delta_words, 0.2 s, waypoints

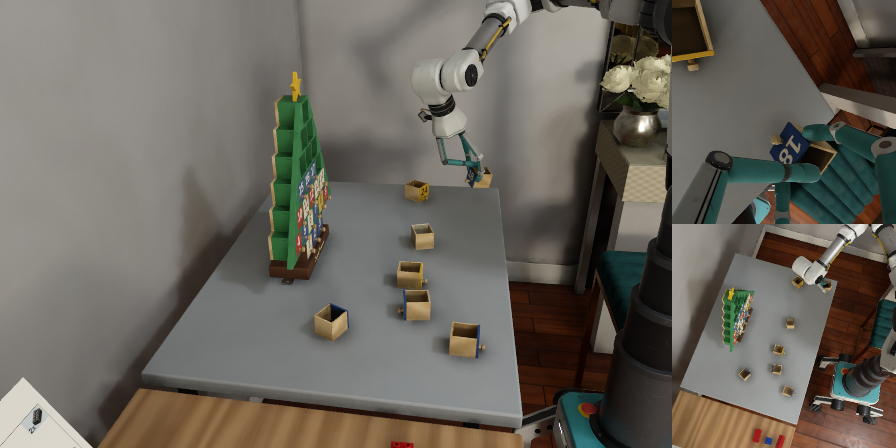R 306 578 1334, 37 91 20, 91 -40 10, 45, tips 0 30 179, 25 13 202, -26 13 201. Camera 653, -2 47 88, 100 5 0

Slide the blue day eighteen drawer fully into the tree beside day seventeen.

R left 29 up 28 near 24 tipaway 6 cw 21 tipleft 12 close 15t500500500i492499499m508498499
